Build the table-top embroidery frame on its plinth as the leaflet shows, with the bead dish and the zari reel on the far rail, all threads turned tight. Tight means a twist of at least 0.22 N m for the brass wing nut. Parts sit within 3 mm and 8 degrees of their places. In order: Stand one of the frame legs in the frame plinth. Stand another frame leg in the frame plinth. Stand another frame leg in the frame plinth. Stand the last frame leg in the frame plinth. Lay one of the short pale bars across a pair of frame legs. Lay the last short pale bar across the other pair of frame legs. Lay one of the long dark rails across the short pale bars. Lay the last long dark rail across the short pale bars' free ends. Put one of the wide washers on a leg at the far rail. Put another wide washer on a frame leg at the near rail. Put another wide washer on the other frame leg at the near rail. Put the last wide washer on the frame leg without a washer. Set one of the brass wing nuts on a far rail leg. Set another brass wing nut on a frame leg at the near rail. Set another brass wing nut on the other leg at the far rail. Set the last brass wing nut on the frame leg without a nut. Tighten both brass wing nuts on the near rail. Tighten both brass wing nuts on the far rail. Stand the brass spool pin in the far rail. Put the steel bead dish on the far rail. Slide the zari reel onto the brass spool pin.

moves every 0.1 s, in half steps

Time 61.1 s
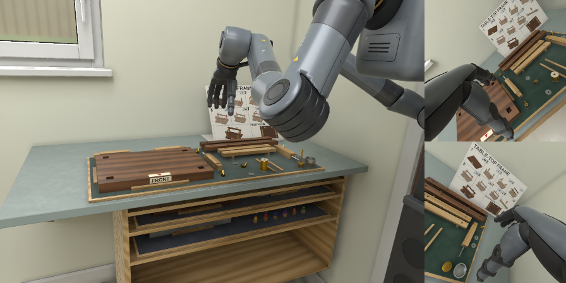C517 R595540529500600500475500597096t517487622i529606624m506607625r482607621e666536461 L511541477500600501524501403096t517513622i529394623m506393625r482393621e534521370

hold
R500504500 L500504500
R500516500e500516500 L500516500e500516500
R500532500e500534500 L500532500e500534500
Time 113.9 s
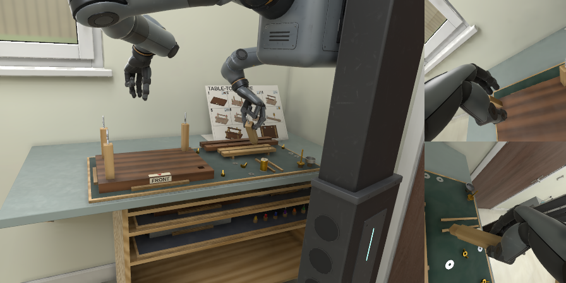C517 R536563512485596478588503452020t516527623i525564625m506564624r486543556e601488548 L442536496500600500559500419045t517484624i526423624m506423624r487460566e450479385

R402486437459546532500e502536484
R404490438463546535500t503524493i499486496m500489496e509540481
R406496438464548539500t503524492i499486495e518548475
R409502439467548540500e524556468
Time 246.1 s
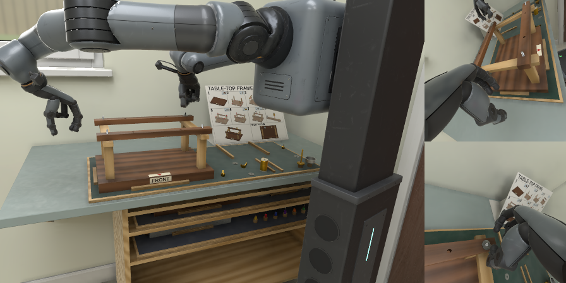C517 R477551531498600497527504596014t517525608i526568609m506544575r487540566e557493538 L394556461500600500447500415045t516484624i526423625m506423624r487459566e446489390

R502448499e500454500 L502448499e499454498
R500456500e500454500 L500454500e500454500
R501468502e499460498 L500468500e499460503
R501484502 L500486500
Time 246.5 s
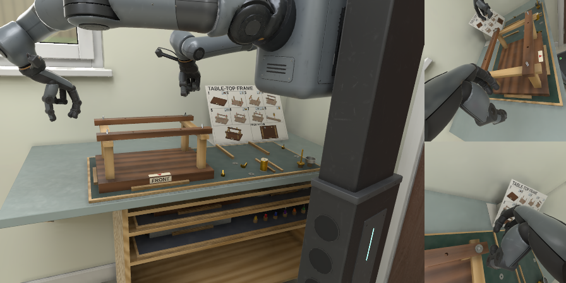C517 R478542531498600497527503596014t517525608i526568609m506544575r487540566e557483538 L394547460500600500447500415045t516484624i526423625m506423624r487459566e446479390

L500498500
hold
hold
hold
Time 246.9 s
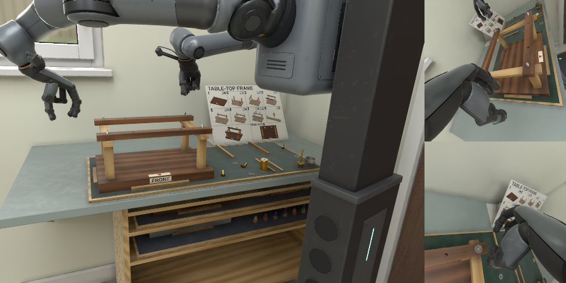C517 R478542531498600497527504596014t517525608i526568609m506544575r487540566e558482538 L394547460500600500447500415045t516484624i526423625m506423624r487459566e446479390

R517488515e514470513
R538480534e531444528
R566486553e558442540 Le499498498
R588498560e583466547
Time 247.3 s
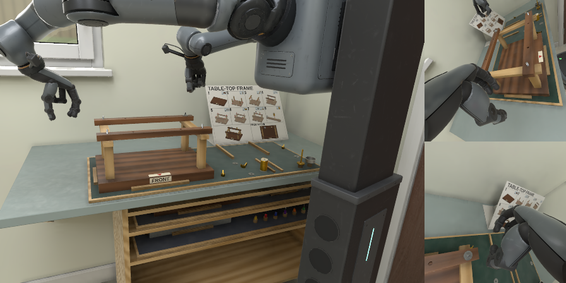C517 R485539537498600497527503596014t517525608i526568609m506544575r487540566e564474543 L394547460500600500447500415045t516484624i526423625m506423624r487459566e446479390

R604508562499500498500e597482546
R611516557501500497500
R612520548
R613524541
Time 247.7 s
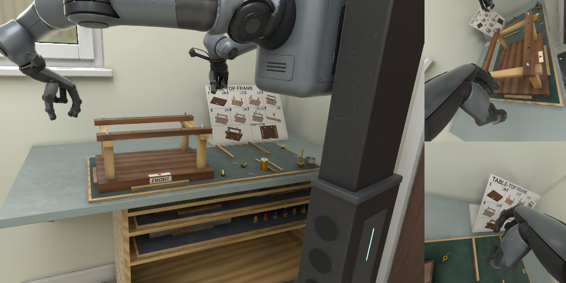C517 R508542550498600498527503596014t517525608i526568609m506544575r487540566e587471552 L394546461500600500447500415045t516484624i526423625m506423624r487459566e446479390

R618532533e609496512
R619534526501500497500e606492503
R619536519e611508494
R618542513e611512486
